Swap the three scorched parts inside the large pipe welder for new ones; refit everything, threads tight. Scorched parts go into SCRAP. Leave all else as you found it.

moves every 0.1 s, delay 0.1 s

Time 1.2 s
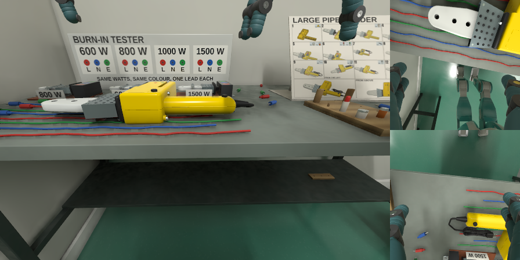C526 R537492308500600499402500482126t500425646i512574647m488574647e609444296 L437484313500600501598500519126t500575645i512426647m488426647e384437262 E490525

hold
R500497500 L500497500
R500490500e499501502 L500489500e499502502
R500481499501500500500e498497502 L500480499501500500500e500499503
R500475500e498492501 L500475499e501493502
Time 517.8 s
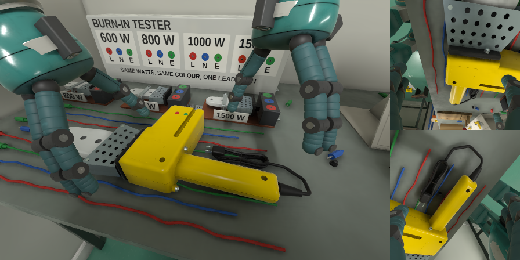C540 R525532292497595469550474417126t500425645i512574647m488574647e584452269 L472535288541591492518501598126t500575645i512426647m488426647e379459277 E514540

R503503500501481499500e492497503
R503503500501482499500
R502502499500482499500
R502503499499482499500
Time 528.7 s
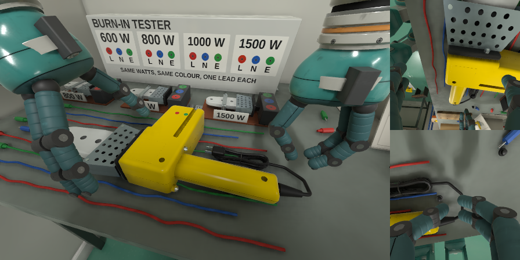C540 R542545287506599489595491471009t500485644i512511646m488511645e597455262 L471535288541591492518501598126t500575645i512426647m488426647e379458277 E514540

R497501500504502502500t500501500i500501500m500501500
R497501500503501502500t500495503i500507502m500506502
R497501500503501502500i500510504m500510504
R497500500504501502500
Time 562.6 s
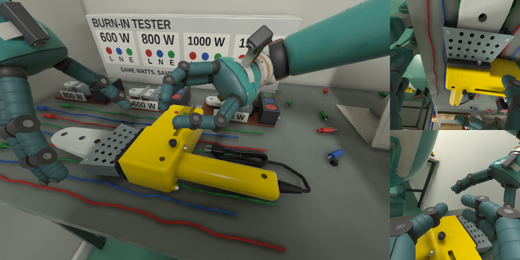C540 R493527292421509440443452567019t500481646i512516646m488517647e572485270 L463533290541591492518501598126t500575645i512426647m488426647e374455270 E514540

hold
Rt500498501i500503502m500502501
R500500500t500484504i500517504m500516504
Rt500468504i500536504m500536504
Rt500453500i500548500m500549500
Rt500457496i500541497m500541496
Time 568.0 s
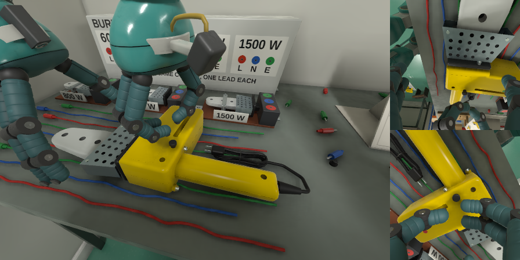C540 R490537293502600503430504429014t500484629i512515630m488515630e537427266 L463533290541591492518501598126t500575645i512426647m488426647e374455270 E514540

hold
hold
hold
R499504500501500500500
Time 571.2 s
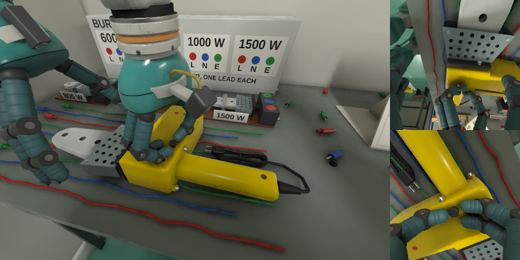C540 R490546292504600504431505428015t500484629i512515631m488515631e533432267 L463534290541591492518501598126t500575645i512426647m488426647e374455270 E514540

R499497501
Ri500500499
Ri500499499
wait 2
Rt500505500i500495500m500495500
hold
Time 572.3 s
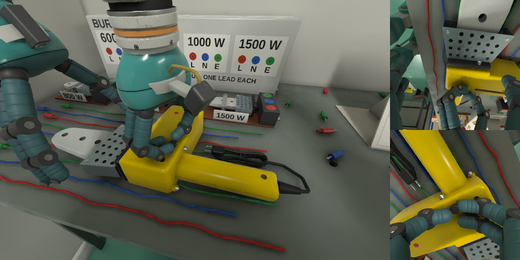C540 R490545292504600504431505428005t500488630i512511632m488509631e533431267 L463533290541591492518501598126t500575645i512426647m488426647e374455270 E514540

R500500500t500501499i500497498m500499499
Rt500505498i500495498m500499498
Rt500507496i500493497m500498497
Rt500507496m500497498
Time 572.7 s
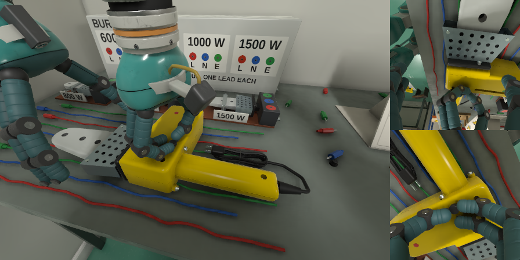C540 R490545292504600504431505428003t500488629i512510631m488506629e533431267 L463533290541591492518501598126t500575645i512426647m488426647e374455270 E514540

Rt500506497i500493497
Rt500505498
hold
Ri500492496
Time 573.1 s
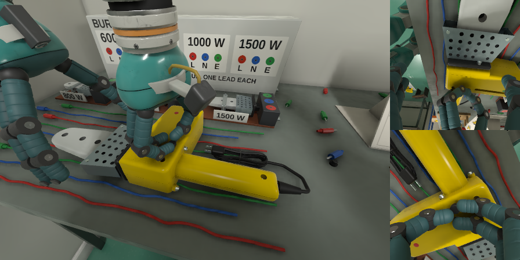C540 R490545292504600504431505428000t500490629i512510631m488504628e533431267 L463533290541591492518501598126t500575645i512426647m488426647e374455270 E514540

hold
R500498500
R500493500
R499490497
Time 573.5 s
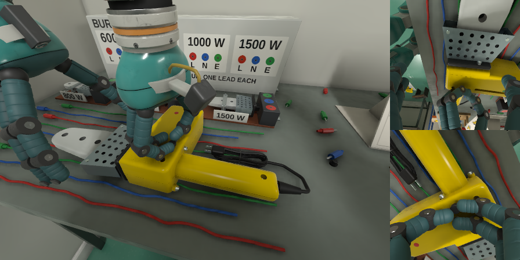C540 R490544292504600504431505428000t500489629i512510631m488504628e533430267 L463534290541591492518501598126t500575645i512426647m488426647e374455270 E514540

R497489492
R494492488
R492497484
R493500486
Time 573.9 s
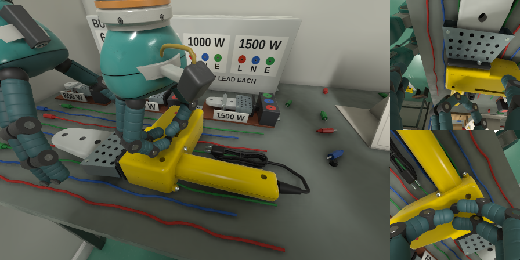C540 R488540288504600504431505428000t500489629i512510631m488504628e531426265 L463533290541591492518501598126t500575645i512426647m488426647e374455270 E514540

R497500493
hold
hold
hold
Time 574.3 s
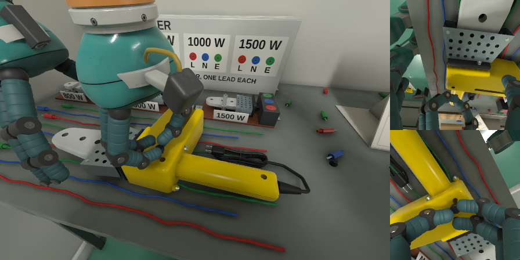C540 R487540286504600504431506428000t500489629i512510631m488504628e530426264 L463534290541591492518501598126t500575645i512426647m488426647e374455270 E514540

R499503501
R499506501
R499508501
R499507501
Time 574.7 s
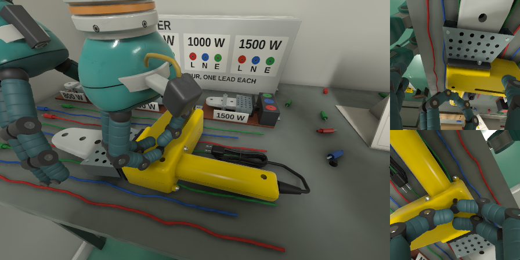C540 R487542286504600504431505428000t500489629i512510631m488504628e530427265 L463534290541591492518501598126t500575645i512426647m488426647e374455270 E514540

R499505501
hold
hold
hold
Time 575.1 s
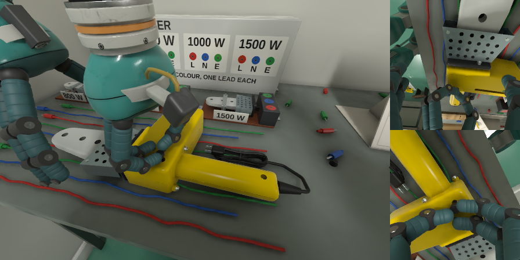C540 R486544286504600504431505428000t500489629i512510631m488504628e529428265 L463533290541591492518501598126t500575645i512426647m488426647e374455270 E514540

R501500500499501501500
R501501500t500504498i500492495
R501502500500500500500
R500503500
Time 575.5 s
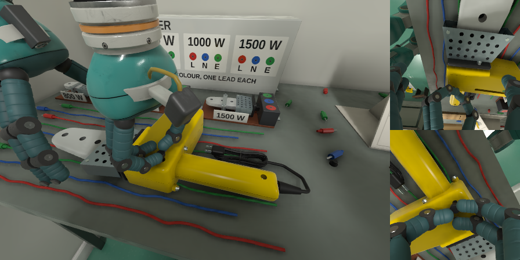C540 R487544286503600503430504428000t500489629i512510631m488504628e530429265 L463534290541591492518501598126t500575645i512426647m488426647e374455270 E514540

Rt500503499i500493497m500501501
R500502500t500501499i500495497m500502501
R500503500
R500503500
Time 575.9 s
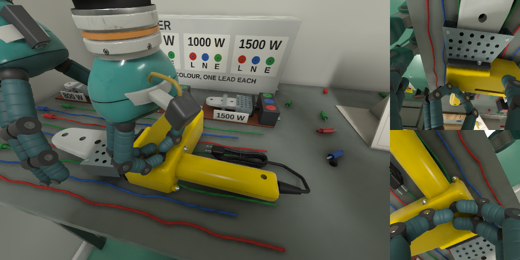C540 R487545286503600503430505428002t500488630i512509630m488505629e529429265 L463533290541591492518501598126t500575645i512426647m488426647e374455270 E514540

R500503500
R500503500i500496498
hold
hold
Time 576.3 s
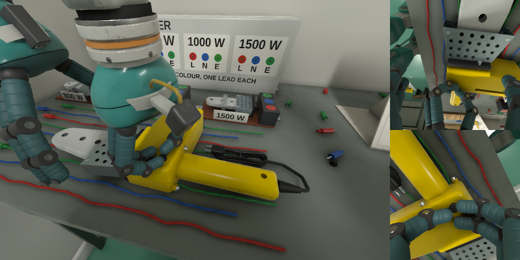C540 R487546286503600504430505428002t500488629i512509630m488505629e529430266 L463533290541591492518501598126t500575645i512426647m488426647e374455270 E514540

R500500500i500497498
Rt500501500i500499500
R500499500t500499500i500501500m500501500
Rt500498500i500502500m500502500
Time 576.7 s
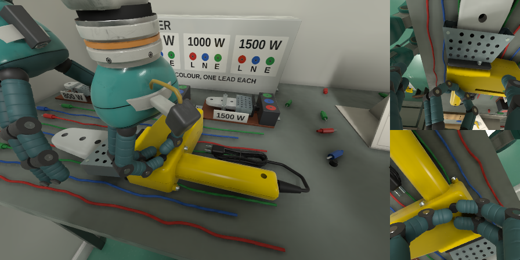C540 R487546286503600503430505428003t500488630i512510630m488506629e529430265 L463534290541591492518501598126t500575645i512426647m488426647e374455270 E514540

Rt500496500i500503500m500504500
Rt500495500i500504500m500505500
Rt500494500i500507500m500510501
Rt500496500
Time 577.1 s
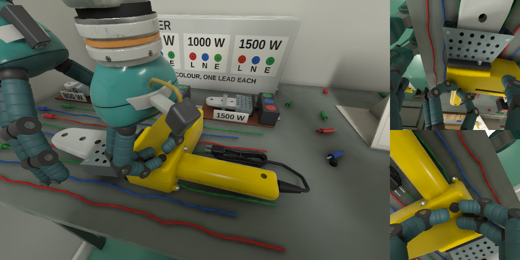C540 R486546286503600503430505428013t500483630i512514630m488511629e529430265 L463533290541591492518501598126t500575645i512426647m488426647e374455270 E514540

Rm500507501
hold
Rm500502501
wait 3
R500497500t500503499i500499500m500498499
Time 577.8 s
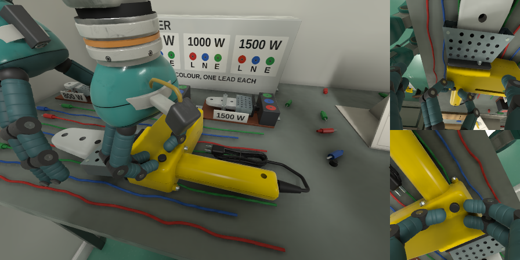C540 R486546286503600503430505428021t500480630i512518630m488518631e529430265 L463533290541591492518501598126t500575645i512426647m488426647e374455270 E514540

R500494500t500509496i500494498m500494497
R500493500t500503499i500498499m500498499
R501494500t500508496i500493497m500493497
R501496500t500499501i500499500m500499501
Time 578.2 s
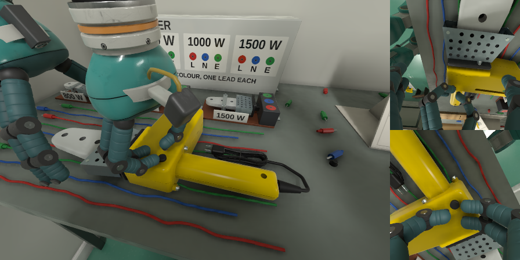C540 R487543286503600503430505428009t500488627i512513628m488513628e530428265 L463533290541591492518501598126t500575645i512426647m488426647e374455270 E514540

Rt500505498i500495499m500495499
Rt500496503i500502502m500503502
hold
R499500499
R497500496499500501500i500502501
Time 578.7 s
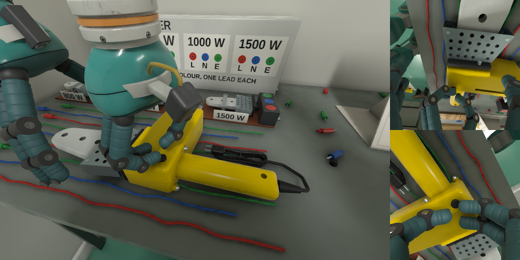C540 R487543286503600503430505428012t500485629i512514630m488514630e530428265 L463534290541591492518501598126t500575645i512426647m488426647e374455270 E514540

R496501493498500502500
R496502492497500502500
R496503493498500502500
R498504496
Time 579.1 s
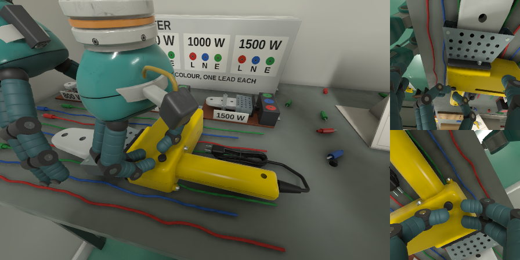C540 R485543283501600500430501428014t500484629i512515630m488515630e531429265 L463534290541591492518501598126t500575645i512426647m488426647e374455270 E514540

R500504498
R501504499
R501504500
R501504500
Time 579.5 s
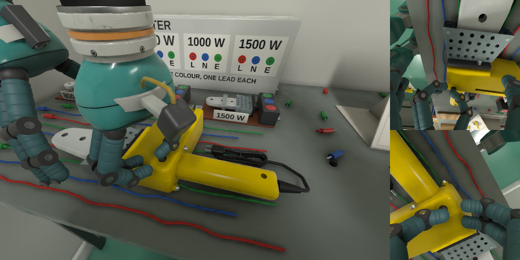C540 R485545282500600500430500428013t500485629i512515630m488515630e530429266 L463533290541591492518501598126t500575645i512426647m488426647e374455270 E514540

R501505499t500499501
R501506498499500500500
R502507498
R502508497t500497503
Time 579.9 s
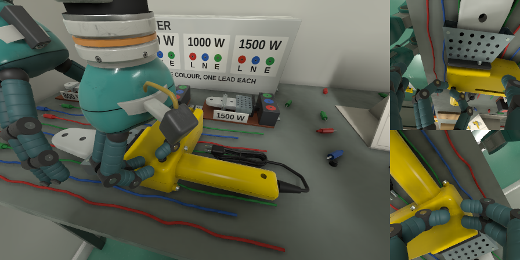C540 R485546283500600500430500428012t500486626i512515630m488515630e530430266 L463534290541591492518501598126t500575645i512426647m488426647e374455270 E514540

R502509497t500497505
Rt500496506
R501508498t500495507
Rt500495508
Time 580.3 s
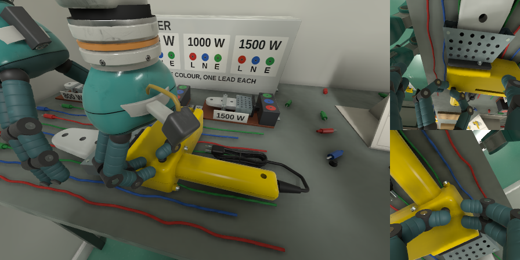C540 R485546283500600501430501428012t500486625i512515630m488515630e530430266 L463534290541591491518501598126t500575645i512426647m488426647e374455271 E514540

R500508497t500494509
R500508496t500493509
Rt500492510
R501509495t500492510
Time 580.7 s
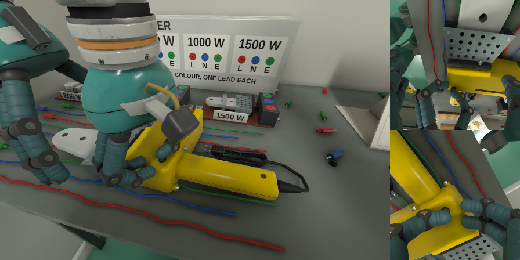C540 R485546283500600501430501428012t500486626i512515630m488515630e530430266 L463534290541591491518501598126t500575645i512426647m488426647e374455271 E514540

Rt500491510
R503510496t500492509
Rt500492509
R504510497t500491509
R503510498
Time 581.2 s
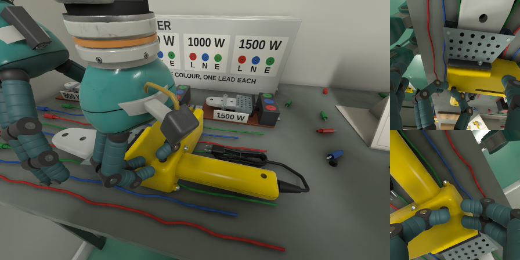C540 R485545283500600501430501428012t500486629i512515630m488515630e530429266 L463534290541591492518501598126t500575645i512426647m488426647e374455271 E514540

Rt500490509
R502510498
Rt500489509
R502511497
Rt500488509
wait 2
Rt500488509
R503512498
R503513498
hold
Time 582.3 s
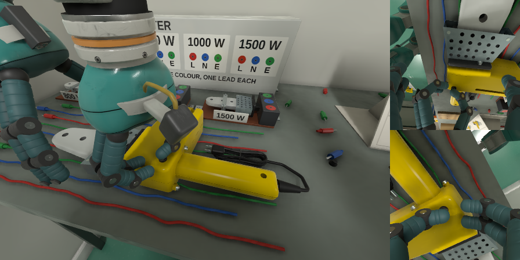C540 R485545283500600501430501428013t500485629i512515630m488515630e530429266 L463534290541591492518501598126t500575645i512426647m488426647e374455271 E514540

hold
R502510498t500488509
R502506499
R502503499t500488509
R502500500
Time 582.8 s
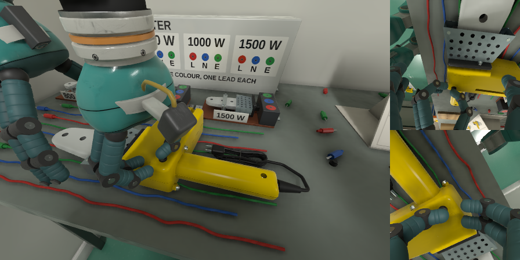C540 R485545282500600501430501428015t500483631i512515630m488515630e530429266 L463534290541591492518501598126t500575645i512426647m488426647e374455271 E514540

R503494501
R505488502t500491504
R511484500t500498500
R520483499t500508494
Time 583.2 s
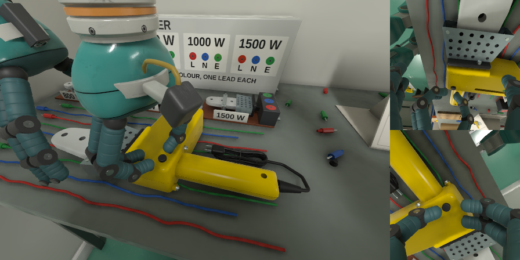C540 R488538282500600500430500428024t500474636i512515630m488515630e534425265 L463533290541591492518501598126t500575645i512426647m488426647e374455270 E514540

R528484498t500510493
R531485498
R528488499
R523491499
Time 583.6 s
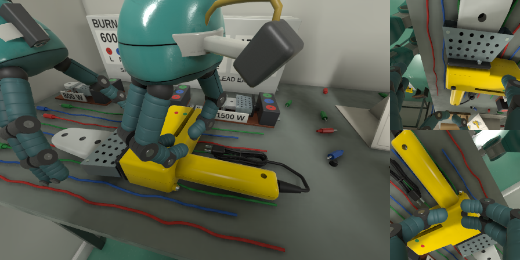C540 R500533282500600500430500428015t500483630i512515630m488515630e545417262 L463533290541591492518501598126t500575645i512426647m488426647e374455270 E514540

R513495499
hold
hold
hold
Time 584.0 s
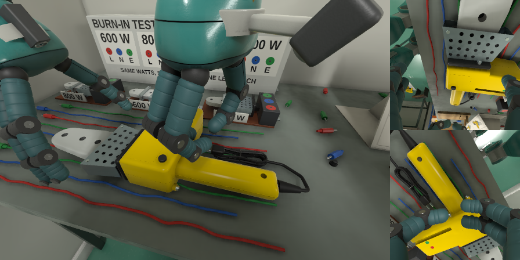C540 R503531281500600500430500428015t500483630i512515630m488515630e547416262 L463533290541591492518501598126t500575645i512426647m488426647e374455270 E514540

hold
Rm500500501
Rt500494507i500507507m500507507
Rt500477516i500525516m500525516
Rt500458517i500540517m500540517
Rt500452510i500547510m500547510
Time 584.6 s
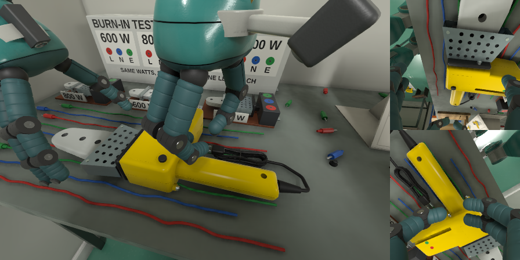C540 R503531281500600500430500428041t500471641i512528642m488529642e547416262 L463533290541591492518501598126t500575645i512426647m488426647e374455270 E514540

Rt500465502
Rt500478498i500523498m500522498
Rt500490498
hold
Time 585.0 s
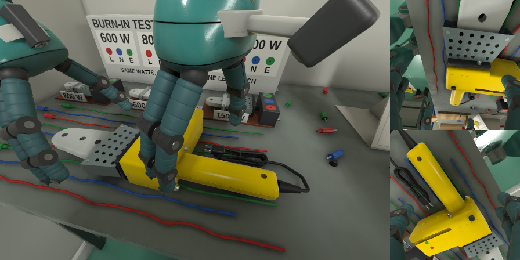C540 R503531281500600500430500428126t500427647i512571648m488570648e547416262 L463533290541591492518501598126t500575645i512426647m488426647e374455270 E514540

R502500500t500503499i500497499m500497499
R509500503500499500500t500512500i500488500m500489500
R518500505500498500500t500511499
R522501505500498500500t500510499i500490499m500490499
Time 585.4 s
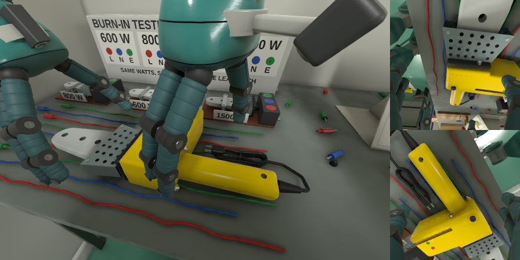C540 R506531282500600500431500428117t500433646i512566647m488566647e551416262 L463533290541591492518501598126t500575645i512426647m488426647e374455270 E514540

R523501506t500507499i500490499m500490499
R522500506500498500500t500506500i500489500m500490500
R522500506t500506500i500488500m500488500
R522500506500498500500t500506500i500488500m500488500
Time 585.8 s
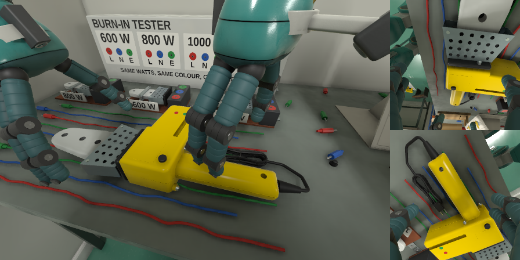C540 R517531285500600500433500426093t500443646i512552647m488552647e559416261 L463533290541591492518501598126t500575645i512426647m488426647e374455270 E514540

R522501505t500507500i500488500m500488500
R522501505500498500500t500508500i500488500m500488500
R522500506t500509500i500488500m500488500
R522500506500498499500t500509500i500488500m500488500
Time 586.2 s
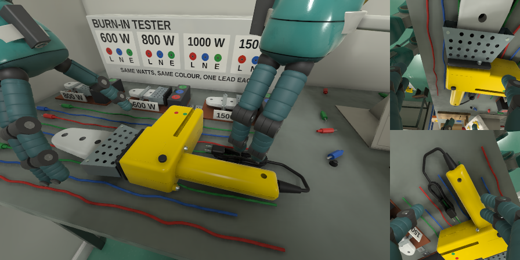C540 R525532287499600500435499424073t500450646i512540647m488540647e568417260 L463533290541591492518501598126t500575645i512426647m488426647e374455270 E514540

R522500506t500509500i500488500m500488500
R522500506501498500500t500509500i500488500m500488500
R522500506t500511500i500488500m500488500
R522502505500498500500t500512500i500488500m500488500
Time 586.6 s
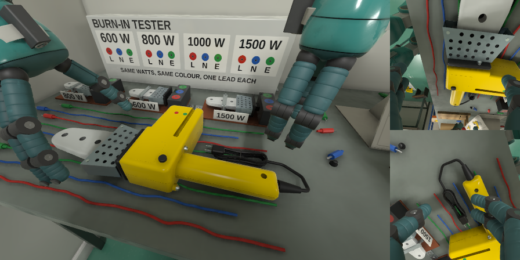C540 R536532290500600500437500422045t500462646i512524647m488524647e576417258 L463533290541591492518501598126t500575645i512426647m488426647e374455270 E514540

R521503505t500512500i500495500m500495500e521508497
R519503504500499500500t500512500i500495500m500494500e522511497
R516503503t500512500i500497500e517509497
R514503503t500504499i500496499m500496499e512506497
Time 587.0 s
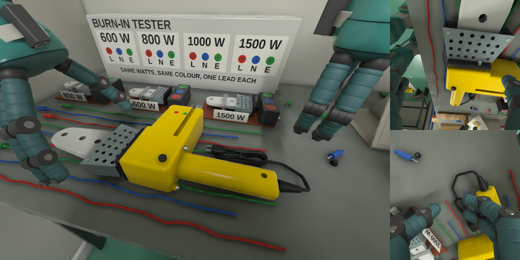C540 R544533292499600500439500421026t500475646i512518647m488517647e584421257 L463533290541591492518501598126t500575645i512426647m488426647e374455270 E514540

R513505502t500516494i500485495m500485495e514509498
R514505502500499499500t500504500i500499500m500498500e517511497
R514505502t500514495i500491496m500490496
R514505502t500497503i500506502m500507502
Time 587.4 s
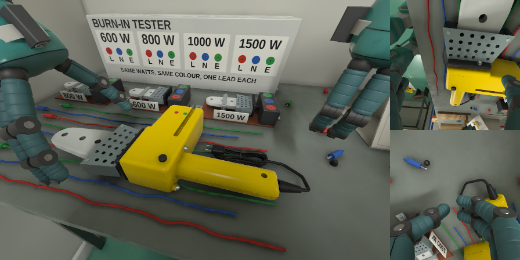C540 R551535293500600500440500420006t500487643i512510645m488509645e591425256 L463533290541591492518501598126t500575645i512426647m488426647e374455270 E514540

R514505502t500497502
R513505502
R513506502e513510496
R514506502e517513495
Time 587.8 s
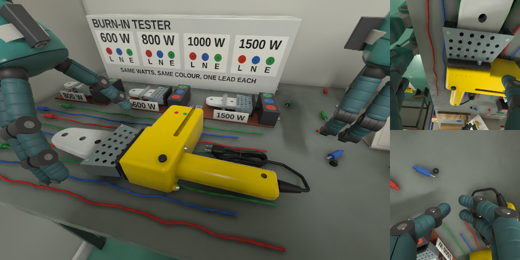C540 R556537294500600500440500420013t500484645i512514646m488514646e595428254 L463533290541591492518501598126t500575645i512426647m488426647e374455270 E514540

R514506502500499500500
R514506502
R514504503
R514505502
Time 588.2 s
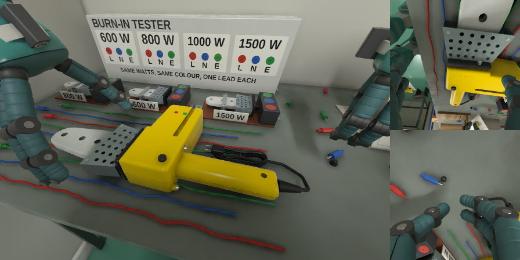C540 R563539295500600500440500420014t500484645i512514646m488515646e600431253 L463533290541591492518501598126t500575645i512426647m488426647e374455270 E514540

R513506501
R513506501500499500500
R513506502
R510507502
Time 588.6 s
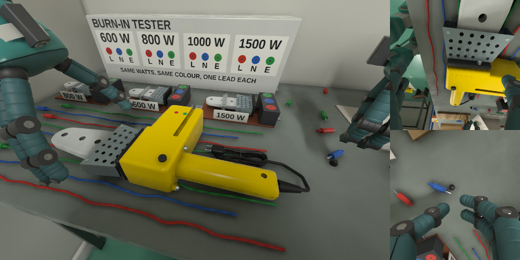C540 R568542295500600500441500419014t500484645i512514646m488515646e603434251 L463533290541591492518501598126t500575645i512426647m488426647e374455270 E514540

R507508501
R504508501
R501508500e504508500
R500508500e505510500
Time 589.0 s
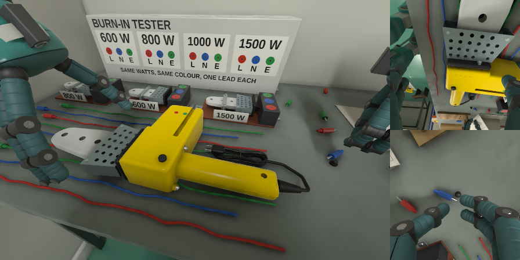C540 R571546296500600500441500419014t500484645i512514646m488515646e604437252 L463533290541591492518501598126t500575645i512426647m488426647e374455270 E514540

R500508500e504509500
R500508500
R500507500
R500505500
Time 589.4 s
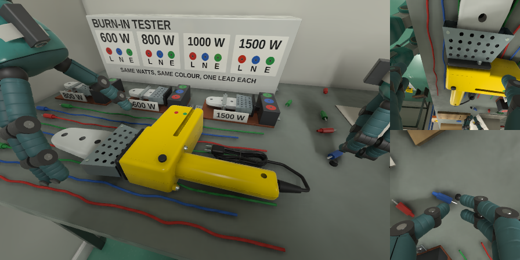C540 R571549296500600500441500419014t500484645i512514646m488515646e605440252 L463533290541591492518501598126t500575645i512426647m488426647e374455270 E514540

hold
R500500500
hold
hold
R500501499500503500500
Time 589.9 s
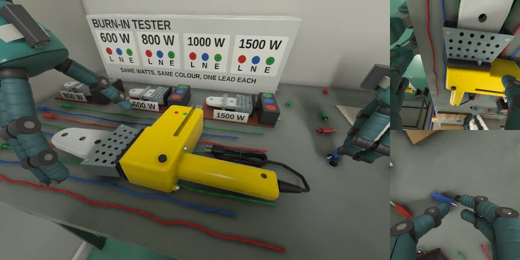C540 R571550296500600500441500420014t500484645i512514646m488515646e605440252 L463533290541591492518501598126t500575645i512426647m488426647e374455270 E514540

R500502499500507500500
R500503498500511500500
R499505497500514500500
R499505497500516501500
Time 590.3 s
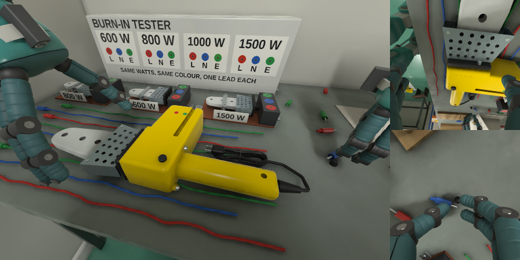C540 R571551295500600500429500429014t500484645i512514646m488515646e604440253 L463533290541591492518501598126t500575645i512426647m488426647e374455270 E514540

R500505497500515501500
R500505498500511500500
R499505499500507500500
R500504500
